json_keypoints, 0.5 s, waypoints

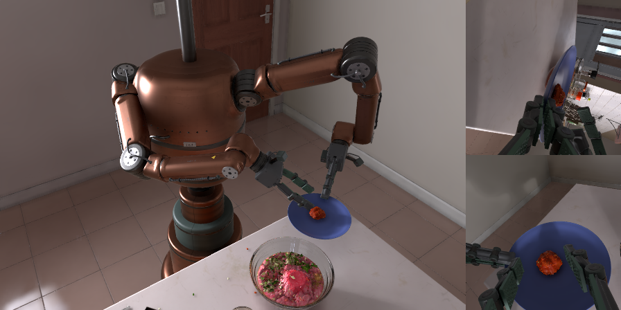R 299 494 167, -9 80 -59, 99 11 0, 66. L 207 551 109, 91 -11 -40, 40 -5 92, 4. Camera 1181 533 947, -77 -25 -59, -29 96 -2
{"right": {"points": [309.2, 398.2, 238.6, 256.0, 489.6, 167.6, 341.1, 498.8, 167.2]}, "left": {"points": [97.8, 563.9, 157.1, 211.6, 550.1, 119.7, 202.2, 551.3, 98.1]}}

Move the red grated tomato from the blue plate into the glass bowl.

{"right": {"points": [307.9, 430.3, 186.5, 256.2, 521.9, 115.5, 338.3, 530.8, 115.2]}, "left": {"points": [97.1, 563.8, 156.7, 210.7, 550.0, 119.2, 202.8, 551.0, 100.5]}}
